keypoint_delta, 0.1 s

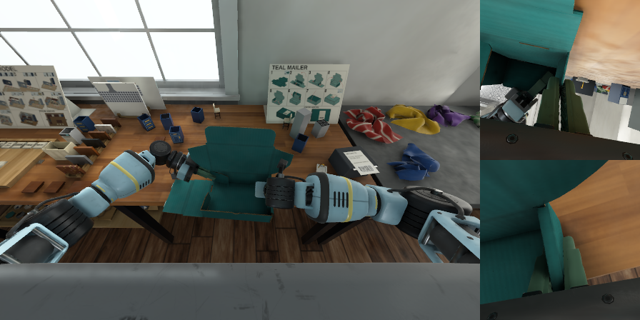R 109 532 303, 5 85 53, 100 0 -9, 9. L -105 518 355, 88 44 -17, 19 1 98, 4. Base. Head 0 50. Camera 1361, 0 77 64, 100 0 0

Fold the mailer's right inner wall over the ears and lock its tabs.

R501501501511502497493502499 L502500500499500494501500503
